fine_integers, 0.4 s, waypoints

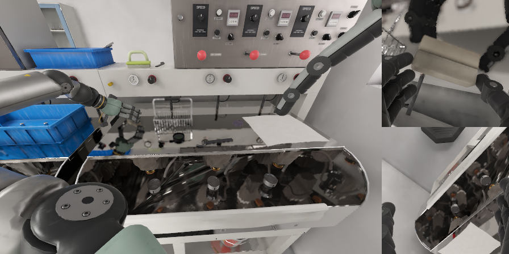R 337 6 284, 0 0 -100, 0 100 0, 126, tips 0 -75 145, 23 74 147, 0 74 147, -23 74 147. L 368 698 27, 70 5 -71, -28 93 -22, 76, tips 0 47 145, 23 -48 147, 0 -46 147, -23 -45 147. Camera 119 63 349, 63 56 -54, 67 -75 0
33733,637,28436,13,-31390,29,12610,0,-7530,14509,2303,7362,14674,0,7362,14674,-2303,7362,14674,36840,69766,2714,-4461,23277,-1192,7587,0,4709,14489,2303,-4761,14691,0,-4647,14700,-2303,-4476,14674

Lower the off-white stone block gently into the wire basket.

33717,645,28441,13,-31400,16,12610,0,-7528,14510,2303,7360,14675,0,7360,14675,-2303,7360,14675,36786,69796,2730,-4465,23278,-1195,5481,0,3116,14300,2303,-3496,14583,0,-3593,14594,-2303,-3483,14571
